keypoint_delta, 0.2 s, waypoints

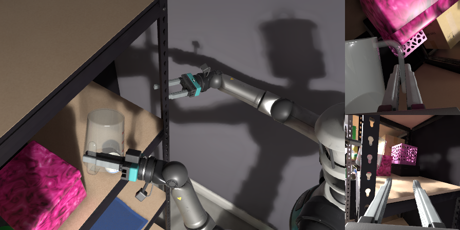R -41 989 831, -87 -21 -44, -45 -1 89, 44. L -219 857 499, -98 -6 20, -15 -48 -86, 9. Camera 1044, 0 80 59, 100 0 0

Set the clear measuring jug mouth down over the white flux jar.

R500500500 L505538501499510486494490474
